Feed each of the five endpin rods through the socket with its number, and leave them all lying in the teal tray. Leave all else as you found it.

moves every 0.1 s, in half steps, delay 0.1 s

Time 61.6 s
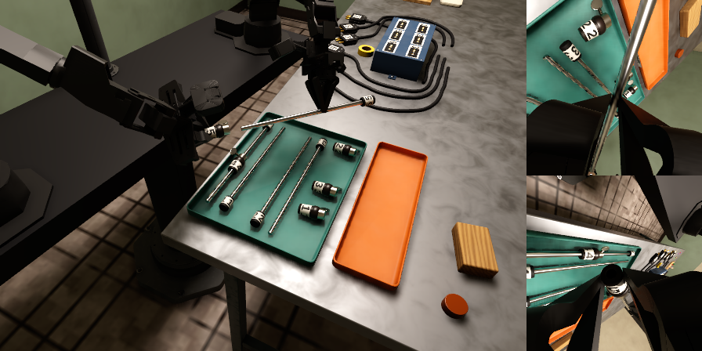C546 R474616394546570555469455584022 L531613410506577437526438426009

hold
R513484505501500494500
R517484506 L499458486
R521488508
R523488508
R523486510
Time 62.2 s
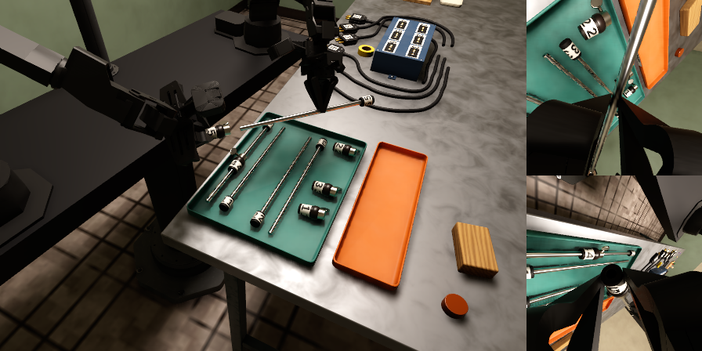C546 R475617394546570555469455584022 L531612410506577437525438426009

R523484508
R521482508
hold
R515480507
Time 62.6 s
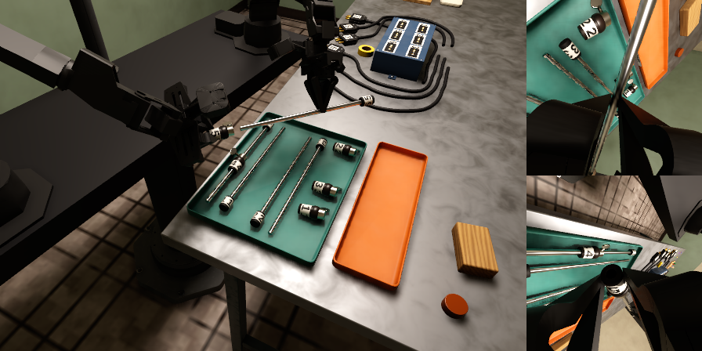C546 R476618394546570555469455584022 L531612410506577437525438426009

hold
R513480507
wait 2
R515480507
R517480508
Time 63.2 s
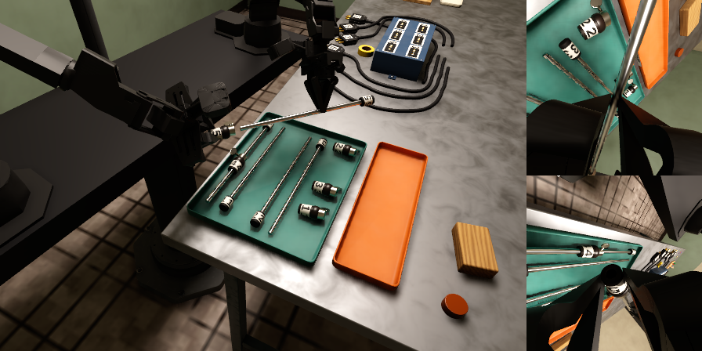C546 R477618394546570555469455584022 L531612410506577437525438426009

R521478508
R521478510502500496500
R521478510
R521478510
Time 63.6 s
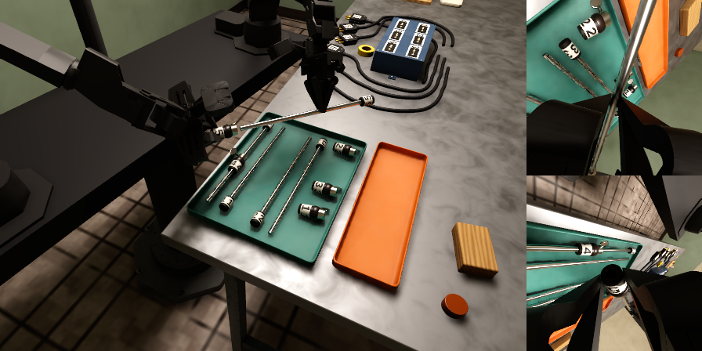C546 R478617395546570555469455584022 L531612410506577437525438426009

R521480510
R521480510
R521480510
R521478510
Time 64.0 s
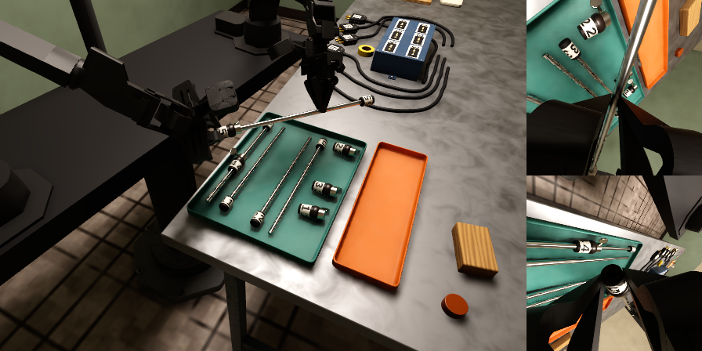C546 R480617395546570555469455584022 L531612410506577437525438426009

hold
hold
R513480507
hold
hold
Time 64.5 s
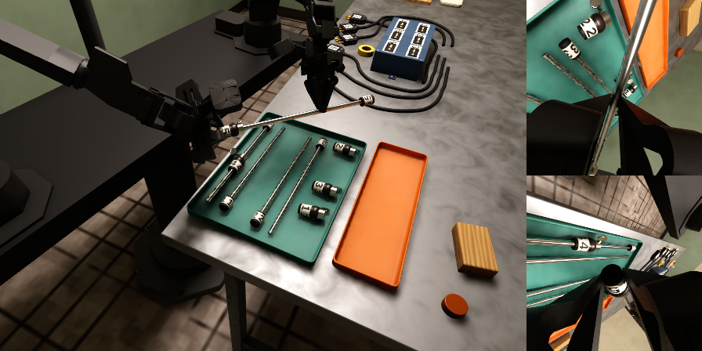C546 R481617396546570555469455584022 L531612410506577437526438426009

R513480509 L497460486
R515480509 L493460487
R521480512 L486460483490500499500
R525480513 L478460482
R532480517 L470460479
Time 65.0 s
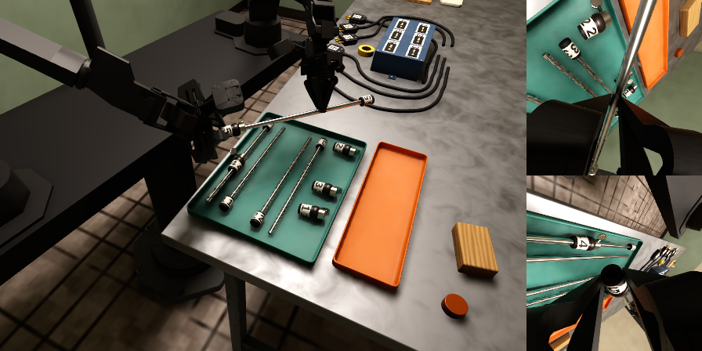C546 R483617396546570555469455584022 L531612410506577437526438426009

R536478518 L464460478
R540476518 L461460476
R540476518 L459462474
R540476518 L459464474
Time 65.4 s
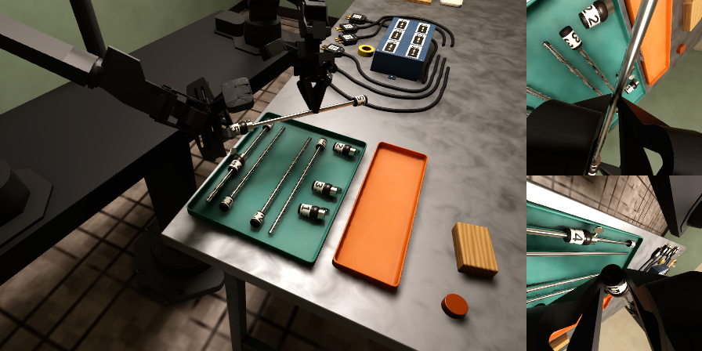C546 R487617398546570555469455584022 L526612409506577437526438426009

R540476518 L455464474
R540476518 L451464475490502501500
R542474518 L451464475
R542474518 L453464475
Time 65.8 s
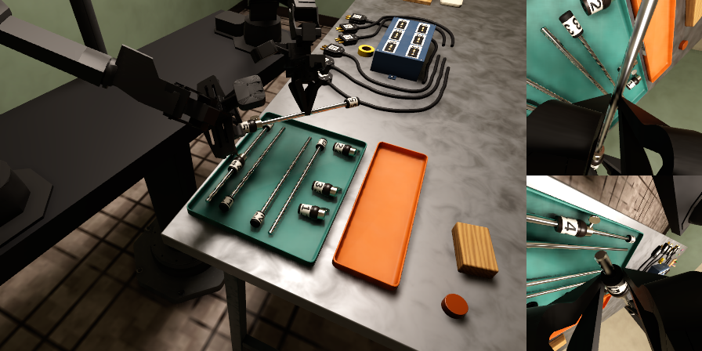C546 R491617399546570555469455584022 L522612407506577437526438426009

R542474518 L453464475
R538474518 L453462475
R534474517 L455462476
R530474515 L466462479
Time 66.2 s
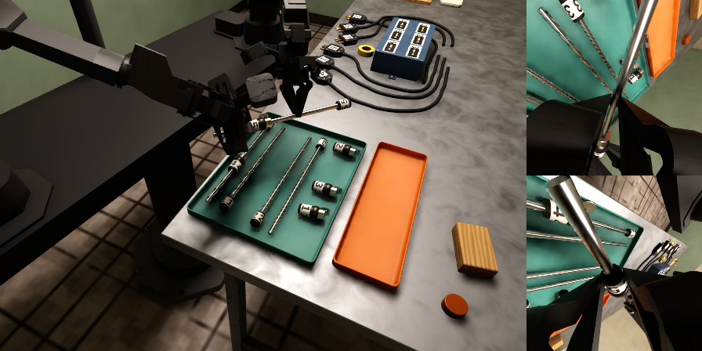C546 R496616401546570555469455584022 L516613405506577437526438426009

R523476512 L476462482
R517476510501500494500 L484462484
hold
hold
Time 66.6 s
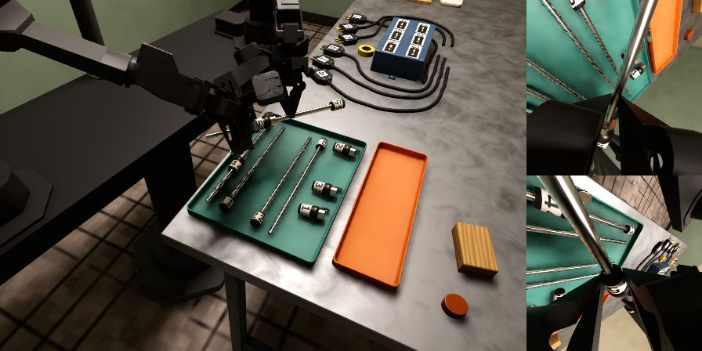C546 R498616402546570555469455584022 L514613405506577437526438426009

R511476507501500494513
hold
hold
hold
R509476505
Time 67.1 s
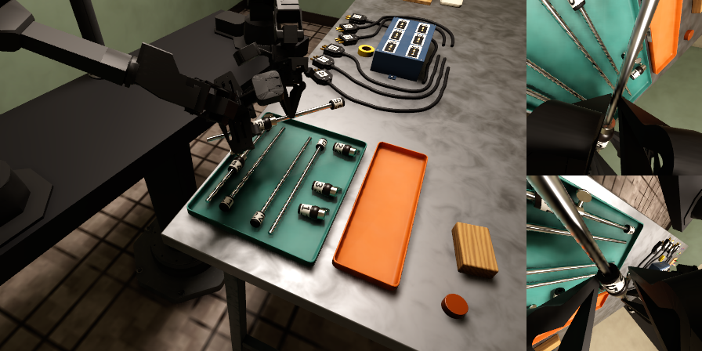C546 R498616402546570555469455584035 L514613405506577437526438426010

R502466496
R494456482501502494500
R487442469 L493462487492498503500
R483432455501504494500 L492462485496492504500
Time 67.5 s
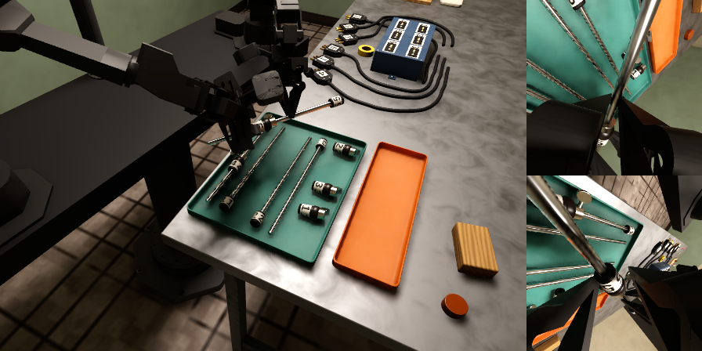C546 R498616401545570555469455584035 L513613405506577437526438426009

R495442446500508500500 L490466485501482508500
R510464441497512508503 L486472483507474511500
R534488434492518517500 L482480484516464518500
R559504428484522524500 L480490482523454524500
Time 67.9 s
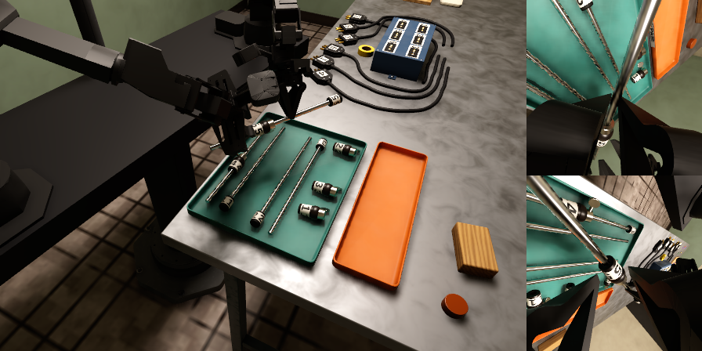C546 R496612395544572553473454585035 L513613404508580441535442426009

R578528416477532530500 L480500482525446530500
R589538405471538533500 L482512482526442534500
R591540406467544530500 L486522481524442538500
R590536412462548524500 L490530483520442540500
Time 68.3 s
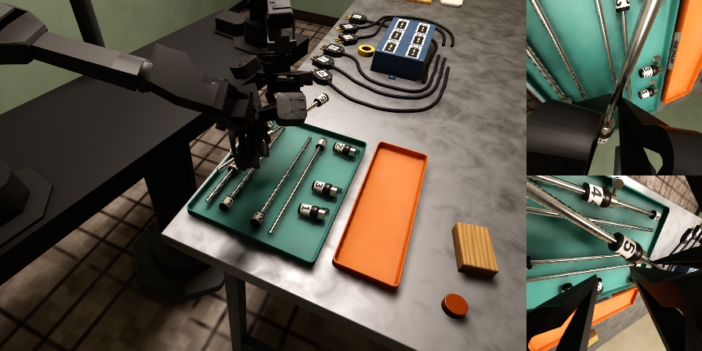C546 R506619382536586536499462592038 L511619403508591460566465434009

R582530421463546516500 L493534487516448537500
R574524434467542509500 L499538488513454533500
R560520456474530503500 L503532488507464525500
R548516473482520500500 L503526486500474518500
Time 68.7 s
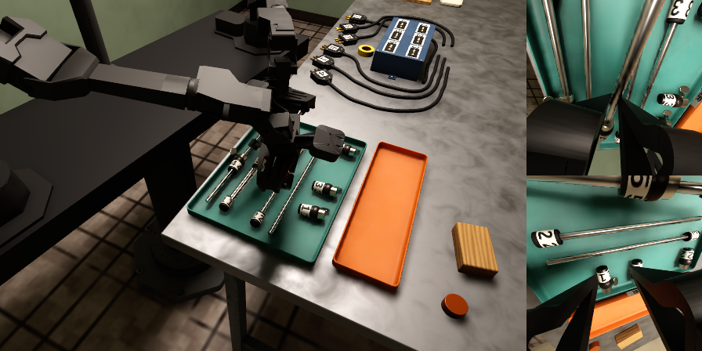C546 R518628369531595511527481594038 L508630403499597474587488452009

R535508488489510495500 L502516484495486511500
R528498499 L502510484
R521486504 L505514487
L505514491494498501500
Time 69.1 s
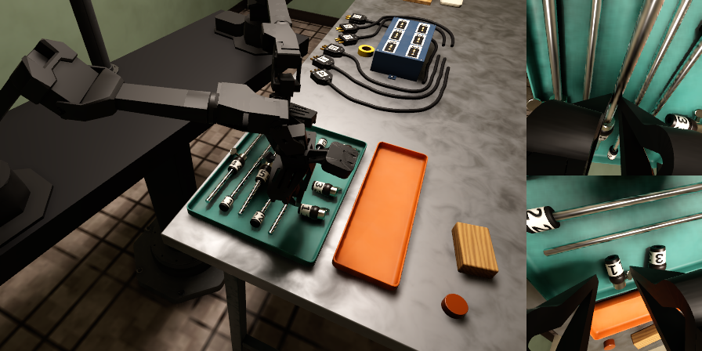C546 R522633366530595503534487593038 L508637402495597475591494458010

L507510491
L505502493
L505494493
hold
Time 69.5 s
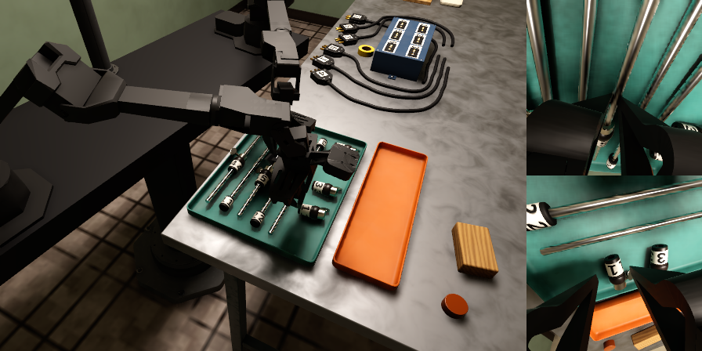C546 R522633366530595503534487593038 L508641401495597475591494459010

hold
hold
L506492495
L506496495498498500500
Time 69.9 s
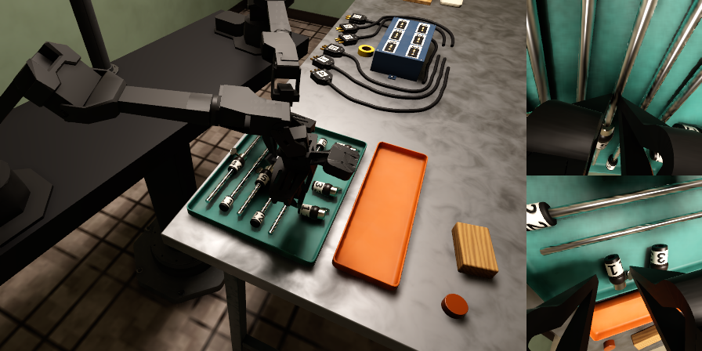C546 R522633366530595503534487593038 L508642401496597475591493459009

L506498495
L506496495
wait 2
L506496495498500500513
hold
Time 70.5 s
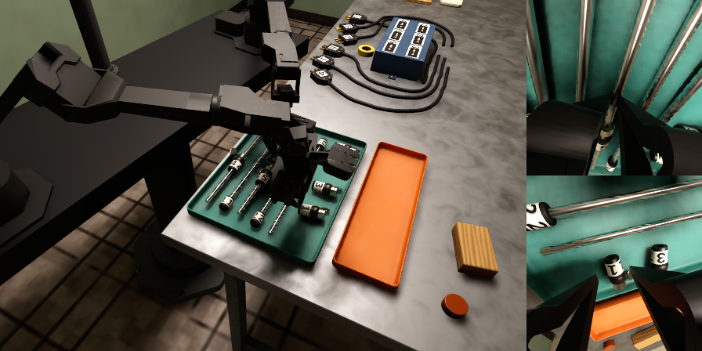C546 R522633366530595503534487593038 L508642401496597475591493459009

hold
L505484493
R511478507 L505470493
R509490509502498496500 L505446493492500501500
R509502511 L506424495490498501500
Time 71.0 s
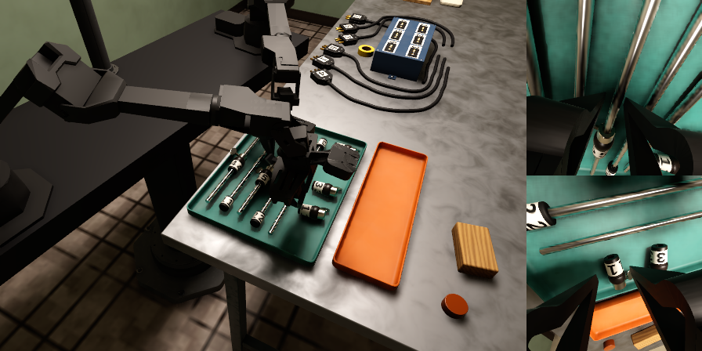C546 R522633366530595503533487593038 L508644402495597476591494459022

R511516511 L510400501490494501500
R517520510 L506386501490486501500
R519524512 L500388502490472505500
R521520510499496494500 L494400499491454509500
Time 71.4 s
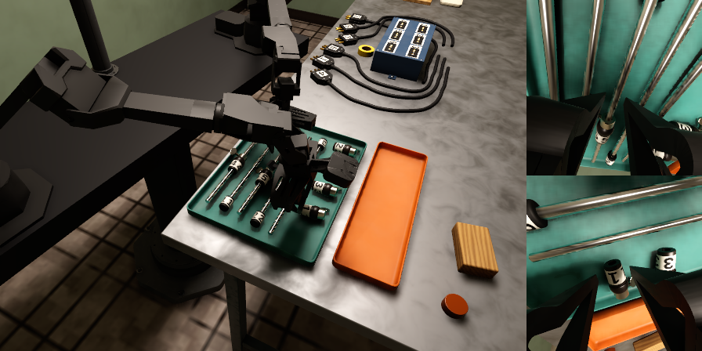C546 R523640366528596503534487593038 L508636403496597476593495465022

R523508510 L487406493489434515500
R521498508 L481414492490416519500
R519490508 L477418490490400523500
R517490508499498494462 L475422490490392525500
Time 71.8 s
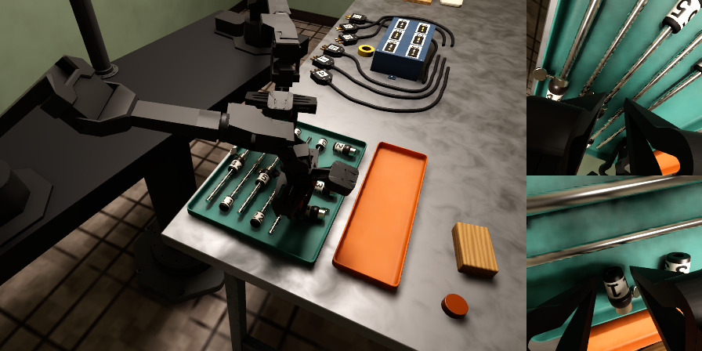C546 R524644366529596503533487593038 L507631404498597475599505509022

L475424490491388527500
L477424490489386527500
L477426490489384527500
L477436490489384525500
